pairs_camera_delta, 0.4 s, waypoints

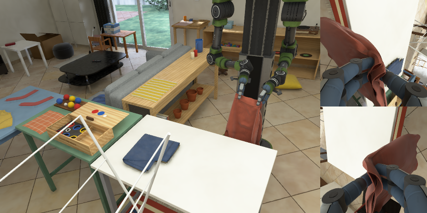R 516 -62 1570, -22 98 -2, 29 8 95, 0, tips 0 -6 146, 12 10 148, -12 11 148. L 622 -17 1519, -51 86 4, -55 -29 -78, 0, tips 0 8 145, 12 -8 147, -12 -6 147. Base. Camera 1852, -9 -85 -52

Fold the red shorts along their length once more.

R: position x=+1 y=-1 z=+0 rotation rx=-0.1 ry=-0.1 rz=+0.0 grip=+1 thumb thumb_x=+0 thumb_y=+31 thumb_z=-21 index index_x=+0 index_y=-27 index_z=-15 middle middle_x=+0 middle_y=-26 middle_z=-14 | L: position x=+1 y=-1 z=+1 rotation rx=-0.5 ry=-8.6 rz=-5.5 thumb thumb_x=+0 thumb_y=-30 thumb_z=-19 index index_x=+0 index_y=+24 index_z=-13 middle middle_x=+0 middle_y=+26 middle_z=-14 | base forward=+0 left=+0 turn_left=+0.0
